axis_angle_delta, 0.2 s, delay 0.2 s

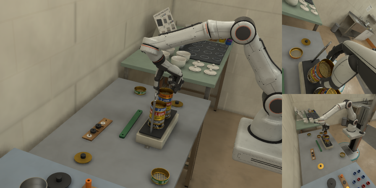R 584 -55 966, 0 -1 -100, -68 -74 1, 79, tips 22 15 177, 34 115 178, 9 116 178, -15 60 80, -31 59 73. Base. Camera 223 1408 1688, 29 -84 -45, -93 -37 9

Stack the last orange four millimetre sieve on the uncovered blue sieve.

position: -0.7 -4.3 6.0; rotation: -0.02 -0.04 1.00 1.0; gripper: 9.6; thumb: 0.0 -0.7 0.0; index: 0.0 1.0 0.0; middle: 0.0 0.9 0.0; ring: 0.0 -0.3 1.1; little: 0.1 -0.3 0.9
